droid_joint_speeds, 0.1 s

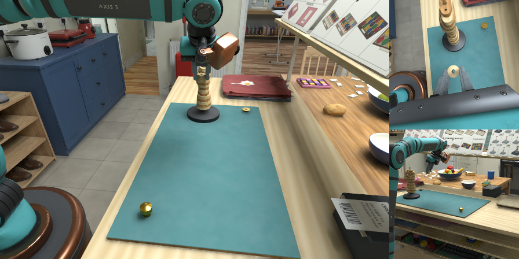R joints 0 10 82 28 86 93, 773 100 238, 4 46 -88, 100 -8 0, 24. Camera 717 -580 461, 5 85 -52, 100 -5 0

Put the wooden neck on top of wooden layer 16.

[-0.36, 0.16, -0.41, -0.03, 0.12, 0.34, 0.86]
